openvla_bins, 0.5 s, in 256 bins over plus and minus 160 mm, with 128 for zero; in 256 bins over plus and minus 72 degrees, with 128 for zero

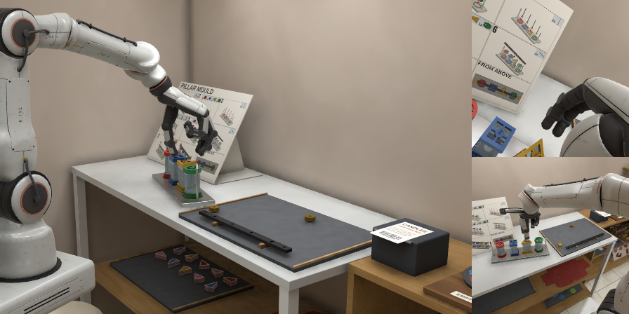R -139 -23 1842, -2 97 26, 93 -8 36, 57, tips 21 28 176, 34 105 178, 9 106 178, -14 57 94, -30 55 84. Base. Camera 1350, 0 -97 -24

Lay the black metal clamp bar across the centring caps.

128 123 126 128 128 128 117 128 119 130 126 138 130 127 116 120 128 128 128 128 128 128 128 128 128
